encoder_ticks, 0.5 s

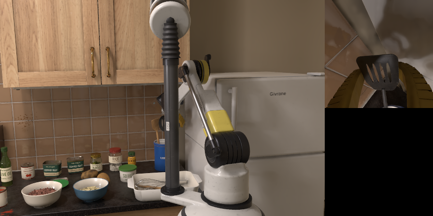R joints -51 47 117 -35 52 -117, 647 584 246, 73 20 -65, 9 -98 -19, 67. Torso joints 230. Camera -989 -427 625, 82 55 -15, 56 -83 -2
1464,2585,3378,1655,2644,719,67,230

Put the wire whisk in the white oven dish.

1452,2568,3392,1622,2585,690,58,230
